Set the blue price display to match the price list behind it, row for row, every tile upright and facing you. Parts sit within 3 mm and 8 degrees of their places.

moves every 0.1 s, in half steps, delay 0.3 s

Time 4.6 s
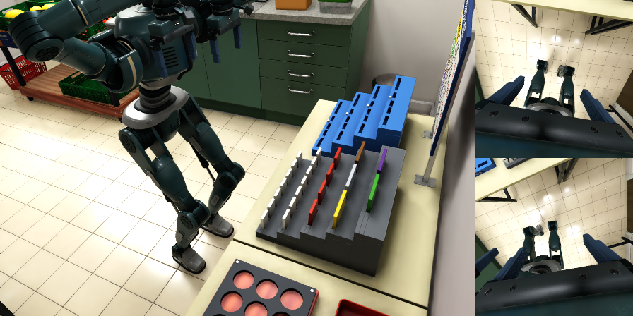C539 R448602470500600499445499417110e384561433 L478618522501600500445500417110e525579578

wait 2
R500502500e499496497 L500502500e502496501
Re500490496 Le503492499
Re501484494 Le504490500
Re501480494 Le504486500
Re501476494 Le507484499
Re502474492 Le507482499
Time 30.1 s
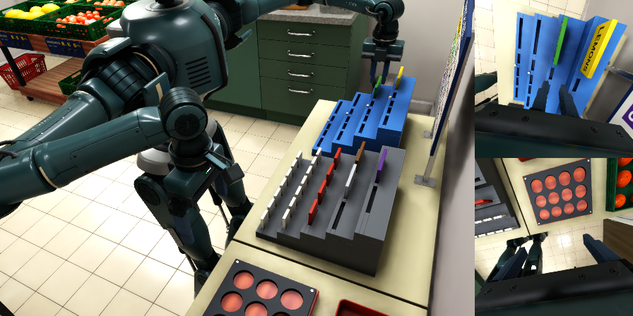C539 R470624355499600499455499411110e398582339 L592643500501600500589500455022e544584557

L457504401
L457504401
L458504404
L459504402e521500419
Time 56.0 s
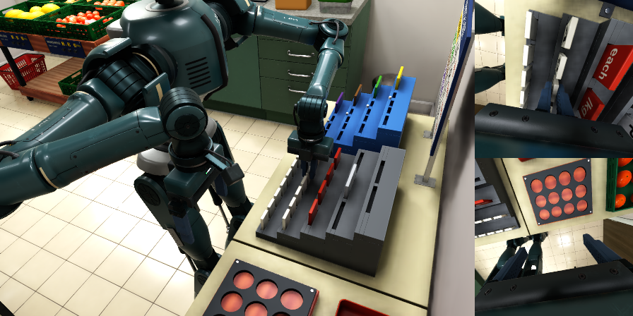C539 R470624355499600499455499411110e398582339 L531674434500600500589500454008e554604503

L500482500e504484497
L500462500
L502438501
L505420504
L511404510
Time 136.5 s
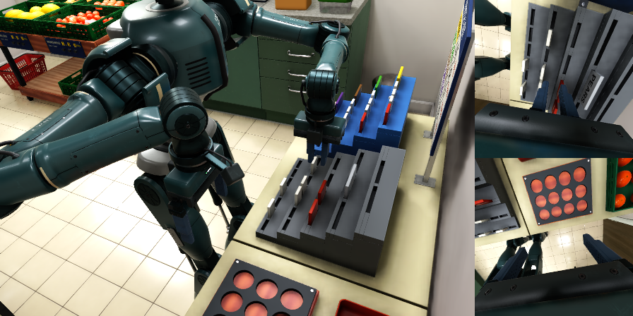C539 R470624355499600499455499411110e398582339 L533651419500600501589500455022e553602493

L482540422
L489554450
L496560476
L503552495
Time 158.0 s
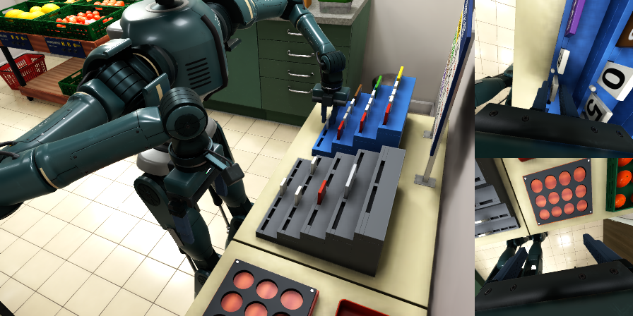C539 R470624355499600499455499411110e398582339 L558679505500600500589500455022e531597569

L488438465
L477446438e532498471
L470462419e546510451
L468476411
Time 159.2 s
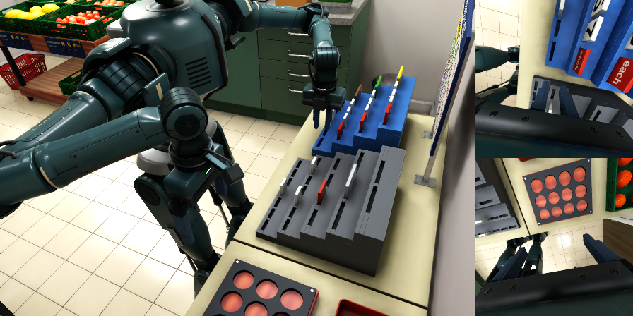C539 R470624355499600499455499411110e398582339 L544659467501600501589500454022e549604541

L475548441
L488558470
L496554489
L499540497
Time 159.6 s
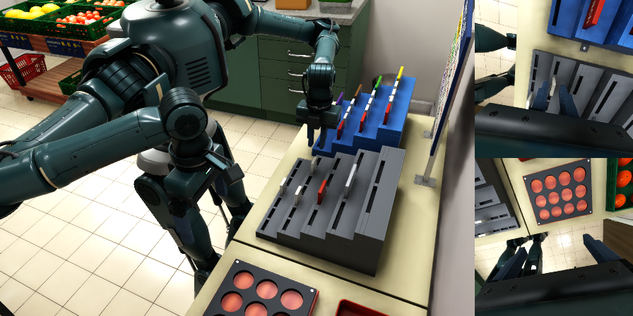C539 R470624355499600499455499411110e398582339 L537662447500600501589500454022e553610520

L500526500
hold
hold
hold
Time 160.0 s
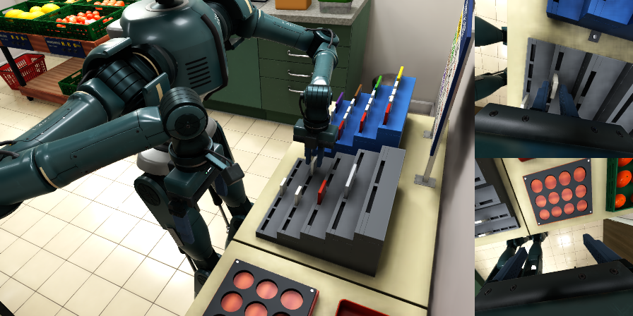C539 R470624355499600499455499411110e398582339 L536673443500600501589500454022e551615516

hold
L500500500500500500478
hold
hold
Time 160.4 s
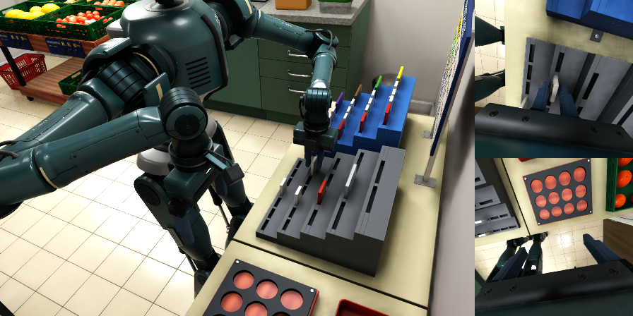C539 R470624355499600499455499411110e398582339 L536674443500600500589500454022e551616516

hold
L500496500
L500482500
L502462501
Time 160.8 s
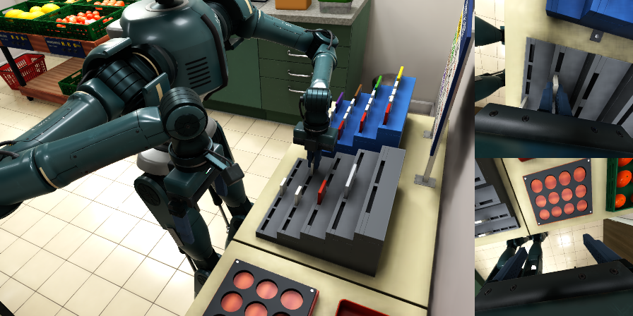C539 R470624355499600499455499411110e398582339 L536674443500600500589500454007e551616516

L503440508
L507428521
L518434549
L529454578
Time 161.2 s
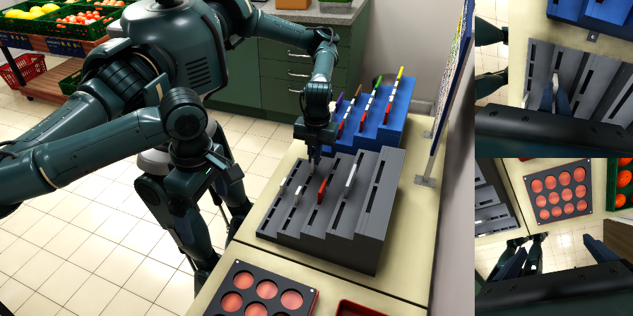C539 R470624355499600499455499411110e398582339 L536668444500600500589500454007e551614516

L533484596500500500500
L536506600
L534524599
L535532597
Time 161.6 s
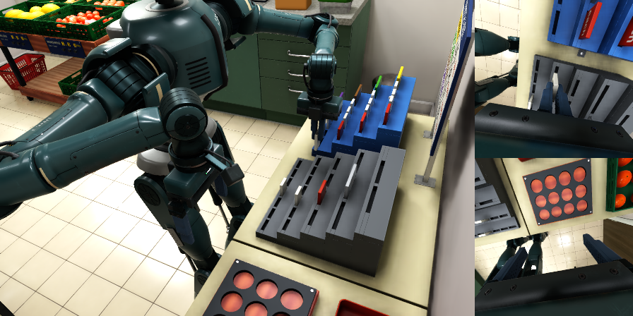C539 R470624355499600499455499411110e398582339 L540656456500600500589500454007e553607527

L535536597
L532536594
L530534581501498498500
L523534562
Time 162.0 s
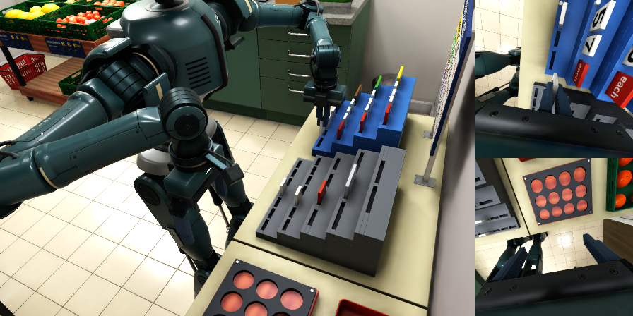C539 R470624355500600499455499411110e398582339 L548661478500600500589500454007e545603550

L514534540500500500500
L508530520
L504516506
hold
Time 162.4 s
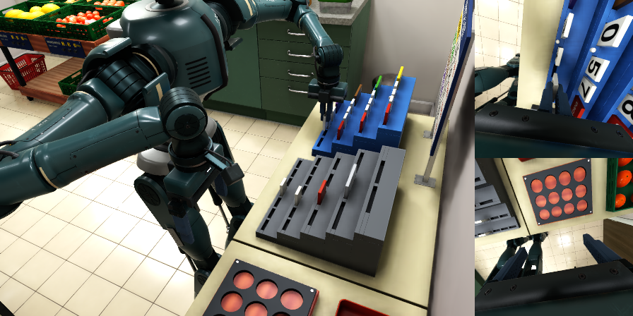C539 R470624355500600499455499411110e398582339 L553669494501600500589499455007e536599564

L500500500
hold
L500502500
L500514500
L500526500
L497532501
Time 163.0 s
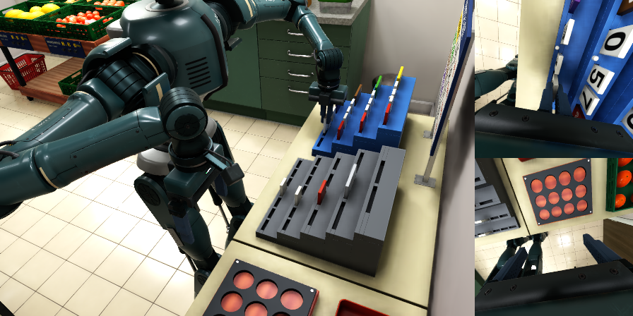C539 R470624355499600499455499411110e398582339 L554672496500600500589500455007e534599566

L497530501e504502495
L500518500
hold
hold
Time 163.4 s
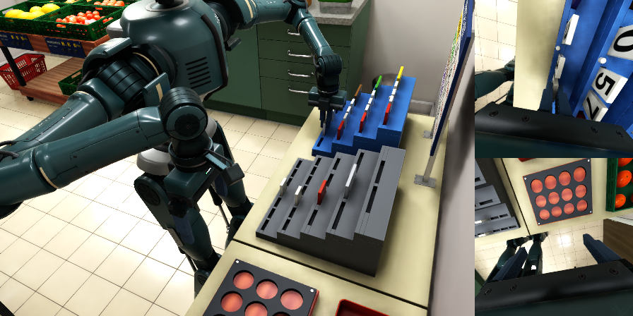C539 R470624355499600499455499411110e398582339 L554678496501600500589499455007e535601565

L500500500500500500515
hold
hold
hold
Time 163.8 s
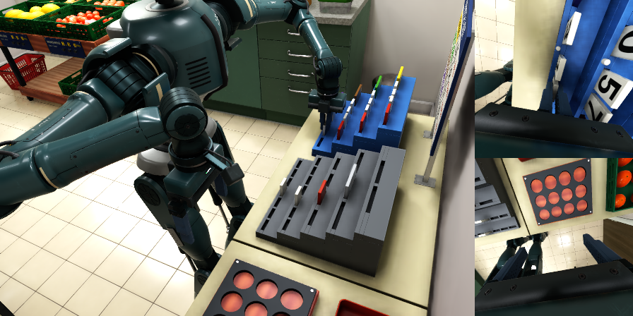C539 R470624355499600499455499411110e398582339 L554679496501600500589500455007e535600564

L500498500
L500484500
L501464498
L498442490
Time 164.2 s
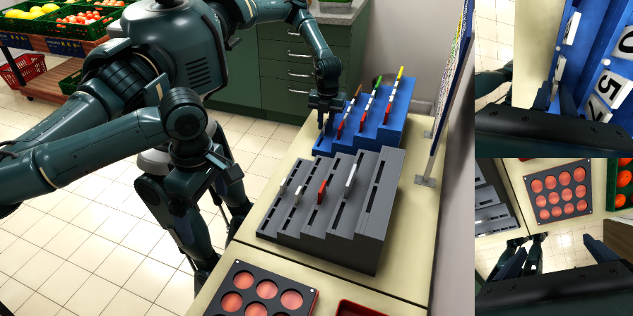C539 R470624355499600499455499411110e398582339 L554679496501600500589500455022e535600564

L494430479
L491428454
L486436429
L480452413
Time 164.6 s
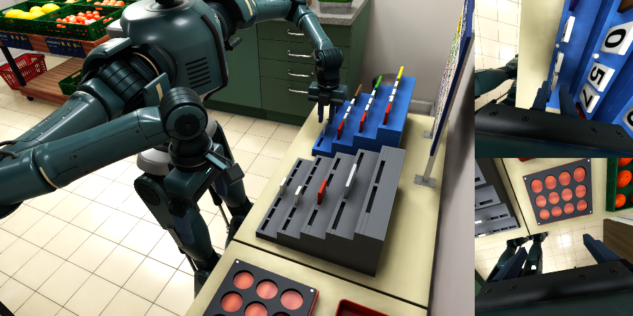C539 R470624355499600499455499411110e398582339 L553670494501600500589499455022e535598565

L477466405
L478476398
L478482398
L476484397e535510395
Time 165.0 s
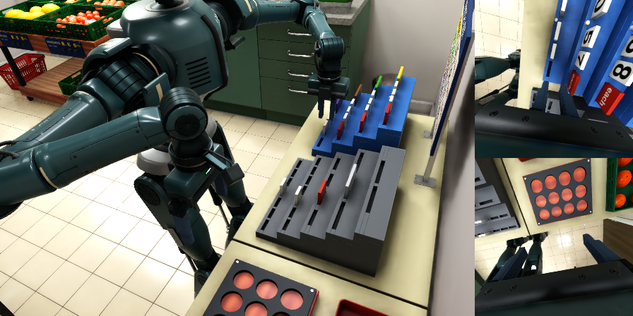C539 R470624355499600499455499411110e398582339 L550657479501600500589499455022e543599556

L476486399e528502396
L476486399e519504392
L477486400
L478484398500502500500
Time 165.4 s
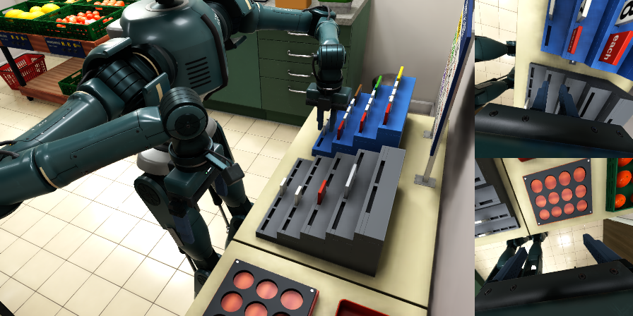C539 R470624355499600499455499411110e398582339 L545653456501600500589499455022e552603533

L478488398
L476494397
L477506402
L479528410
